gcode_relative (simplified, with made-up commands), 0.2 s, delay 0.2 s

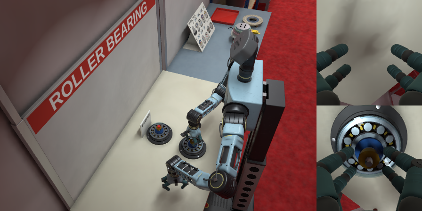R 275 38 80, 0 0 -100, 75 -67 0, 43, tips 19 -30 131, 19 29 131, -19 30 131, -19 -31 130. L 318 366 83, 0 0 -100, -93 -37 0, 59, tips 19 38 120, 19 -38 120, -19 -38 120, -19 38 120. Base. Camera 146 1085 1499, 21 -66 -72, -97 -25 -5

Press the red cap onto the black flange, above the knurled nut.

T1 G91 G1 X-7.6 Y-31.7 Z3.9 A0.1 B-0.6 C1.1 S46.7
T2 G91 G1 X0.0 Y0.3 Z-0.1 A0.0 B0.0 C0.0 S59.8
